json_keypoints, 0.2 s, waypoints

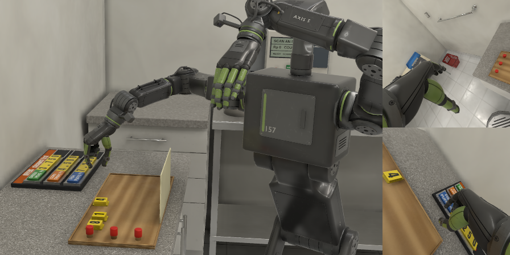R 262 -586 71, 0 1 -100, 85 -53 -1, 17, tips 15 25 124, 15 70 126, 6 43 74, -10 40 66, -22 39 60. L 426 -9 403, 0 0 -100, -100 0 0, 96, tips 15 12 123, 21 -106 124, 4 -106 125, -13 -107 122, -28 -104 102. Base. Camera 1494 594 671, -80 -53 -27, -56 83 3
{"right": {"points": [262.4, -587.2, 190.6, 246.8, -575.9, 70.8, 278.0, -595.5, 70.5], "thumb": [15.2, 24.6, 124.3], "index": [15.5, 69.8, 125.5], "middle": [6.5, 43.2, 74.3], "ring": [-10.1, 40.4, 66.3], "little": [-21.6, 39.2, 60.0]}, "left": {"points": [426.4, -8.8, 522.6, 368.2, -8.7, 402.7, 484.2, -8.6, 402.5], "thumb": [15.1, 12.0, 123.1], "index": [21.1, -105.7, 124.2], "middle": [4.0, -106.2, 125.3], "ring": [-12.5, -106.9, 121.5], "little": [-28.1, -104.4, 102.2]}, "base": [0.0, 0.0, 0.000]}

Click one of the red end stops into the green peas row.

{"right": {"points": [348.6, -514.2, 190.7, 330.8, -507.4, 70.8, 366.3, -517.0, 70.7], "thumb": [15.5, 24.4, 124.1], "index": [15.4, 69.4, 124.7], "middle": [6.4, 43.3, 74.5], "ring": [-9.9, 40.4, 66.5], "little": [-21.4, 39.2, 60.1]}, "left": {"points": [425.8, -8.7, 522.7, 367.7, -8.6, 402.8, 483.7, -8.6, 402.7]}, "base": [-0.2, 0.0, 0.000]}
